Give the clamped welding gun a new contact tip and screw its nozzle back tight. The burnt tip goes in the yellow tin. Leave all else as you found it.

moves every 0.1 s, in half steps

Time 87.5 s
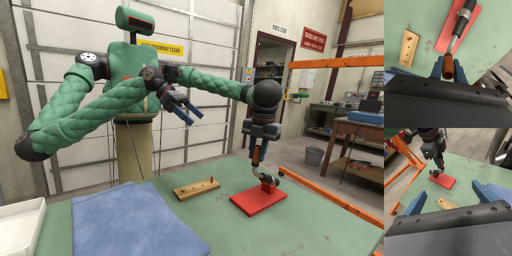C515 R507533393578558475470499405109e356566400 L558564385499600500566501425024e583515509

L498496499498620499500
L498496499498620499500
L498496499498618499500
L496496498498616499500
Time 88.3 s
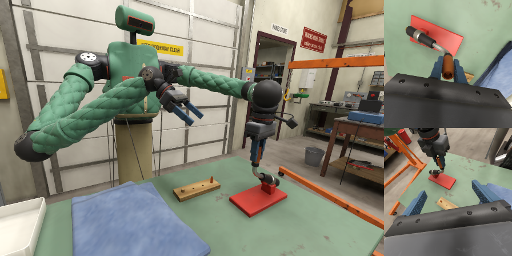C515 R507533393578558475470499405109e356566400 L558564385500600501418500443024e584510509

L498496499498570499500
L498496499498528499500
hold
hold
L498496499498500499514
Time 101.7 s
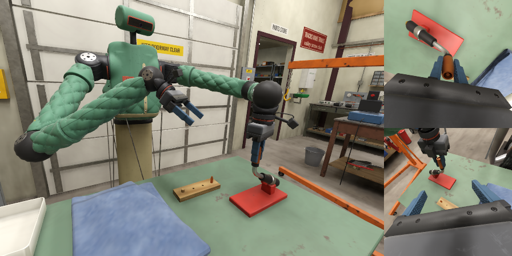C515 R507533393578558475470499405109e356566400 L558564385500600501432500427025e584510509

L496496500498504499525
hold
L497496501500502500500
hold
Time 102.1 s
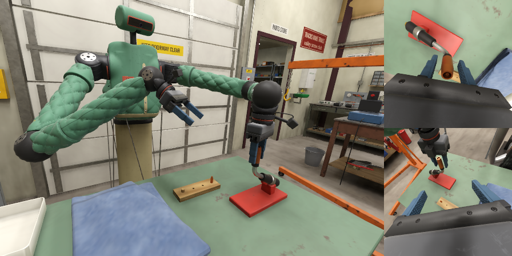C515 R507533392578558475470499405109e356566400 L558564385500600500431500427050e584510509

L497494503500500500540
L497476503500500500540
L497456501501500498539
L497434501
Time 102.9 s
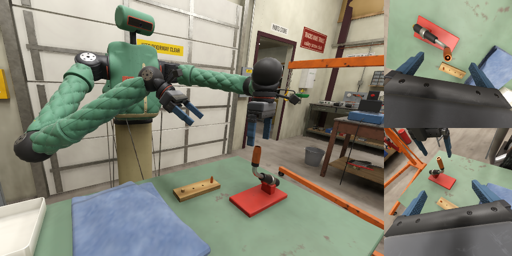C515 R507533392578558475470499405109e356566400 L558547385502600492431496427110e587503513

L496456533464502493500
L494462543464502493500
L491470549465500491500
L491476551465500491500
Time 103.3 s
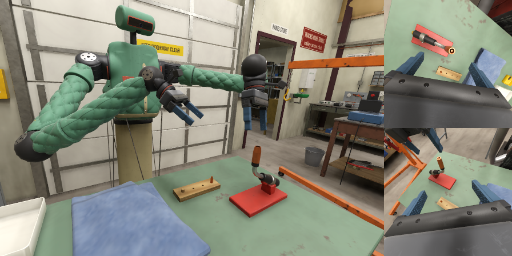C515 R507533393578558475470499405109e356566400 L558539393508594467430482431110e592503531

L491480551464500493500
L491482551464500493500
L492484553462500492500
L491484555463500490500
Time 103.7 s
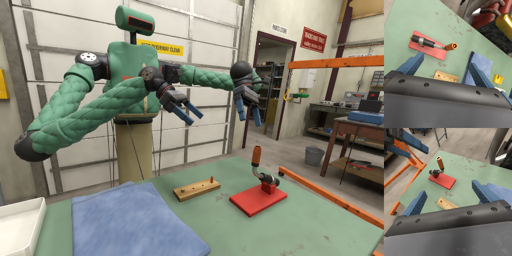C515 R507533393578558475470499405109e356566400 L556536404514581443429469437110e595503552

L491486555465500491500
L490488548470500493500
L491490540474502495500
L493492530480502496500
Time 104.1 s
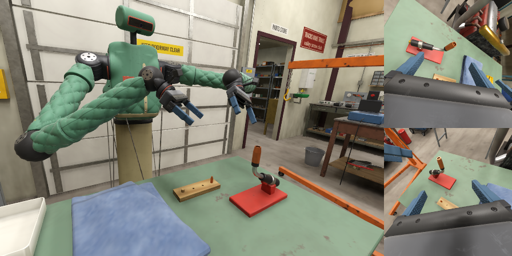C515 R507533393578558475470499405109e356566400 L555534414518566427427459446110e595503570

L496494520486500496500
L495494511
hold
L497496501
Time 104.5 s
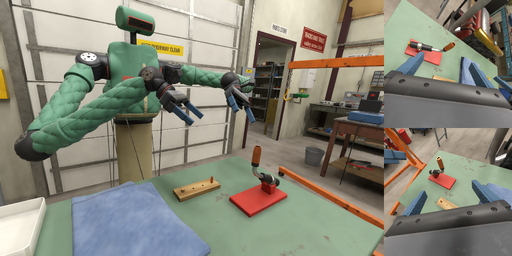C515 R507533392578558475470499405109e356566400 L555533417519561423426457448110e595502575

hold
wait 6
L497496501498500499500
hold
hold
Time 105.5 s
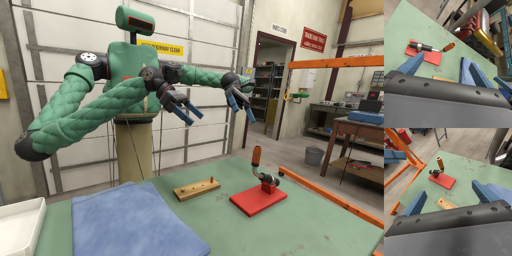C515 R507533393578558475470499405109e356566400 L555533417519560422426457448110e595502575

hold
hold
hold
hold
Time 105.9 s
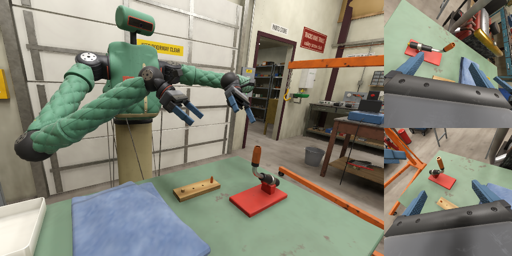C515 R507533393578558475470499405109e356566400 L555533417519560422426457448110e595502575

done
